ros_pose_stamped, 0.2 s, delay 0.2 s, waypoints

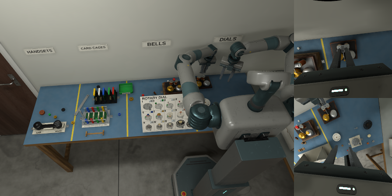R 457 -60 347, 0 0 -100, -50 -87 0, 44. L 733 -18 129, 10 1 -99, 3 -100 0, 17. Base. Camera -422 523 1421, 58 -3 -81, -7 -100 -2
right_pose: {position: {x: 0.4575, y: -0.0597, z: 0.3473}, orientation: {x: -0.966, y: 0.258, z: 0.001, w: 0.002}}
right_gripper: {position: 0.0438}
left_pose: {position: {x: 0.7331, y: -0.0182, z: 0.1289}, orientation: {x: -0.999, y: -0.015, z: -0.050, w: 0.002}}
left_gripper: {position: 0.0168}
base: {forward: 0.0000, left: 0.0000, turn_left: 0.000}

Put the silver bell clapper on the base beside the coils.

right_pose: {position: {x: 0.4570, y: -0.0588, z: 0.3477}, orientation: {x: -0.965, y: 0.261, z: 0.001, w: -0.003}}
left_pose: {position: {x: 0.7375, y: -0.0187, z: 0.1108}, orientation: {x: -0.998, y: -0.015, z: -0.055, w: 0.001}}
left_gripper: {position: 0.0000}
base: {forward: 0.0001, left: 0.0003, turn_left: 0.000}
